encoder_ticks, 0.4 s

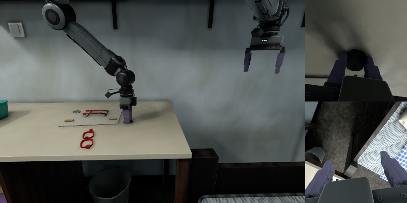R joints 24 -1 -2 68 1 -92 1, 567 -228 261, 0 0 -100, 0 -100 0, 94. L joints -4 28 -46 72 -24 -46 20, 229 225 13, 0 0 -100, -75 -66 0, 37. Torso joints 705. Base. Camera -181 -375 323, 67 69 -29, 71 -70 -1
2319,2038,2026,2819,2057,1005,2063,94,2007,2372,1519,2871,1775,1523,2275,37,705,0,0,2048

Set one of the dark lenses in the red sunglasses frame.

2319,2038,2026,2820,2057,1005,2063,94,1925,2397,1587,2990,1768,1463,2381,35,705,0,0,2048
